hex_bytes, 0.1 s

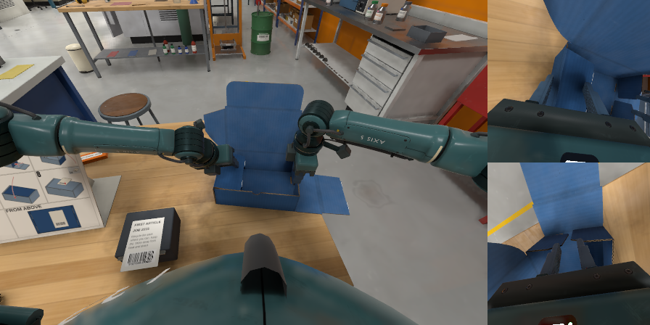R 158 447 373, 2 99 10, -10 11 -99, 31. L -55 449 410, 29 83 47, 96 -27 -10, 57. Base. Head 4 47. Camera 530, 0 73 69, 100 0 0

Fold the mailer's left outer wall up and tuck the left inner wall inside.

800800800800800800B5B7D67E38498AE802864876800800800800800
